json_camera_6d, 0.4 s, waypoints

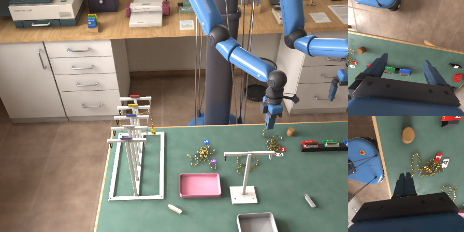R 404 40 1469, 3 80 59, 16 58 -80, 4. L 698 -80 1427, 3 75 66, 100 -3 -1, 94. Base. Camera 1055, -3 -75 -66
{"right": {"position": [0.404, 0.040, 1.469], "rotation": [0.986, -0.122, 0.110, 0.161, 0.581, -0.798], "gripper": 0.004}, "left": {"position": [0.698, -0.080, 1.427], "rotation": [-0.009, -0.658, 0.753, 0.999, -0.030, -0.015], "gripper": 0.094}, "base": [0.000, 0.000, 0.000]}

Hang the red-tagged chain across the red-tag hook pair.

{"right": {"position": [0.403, 0.019, 1.402], "rotation": [0.858, -0.219, 0.465, 0.514, 0.328, -0.793], "gripper": 0.000}, "left": {"position": [0.698, -0.079, 1.427], "rotation": [-0.009, -0.657, 0.753, 0.999, -0.031, -0.015], "gripper": 0.094}, "base": [0.000, 0.000, 0.000]}
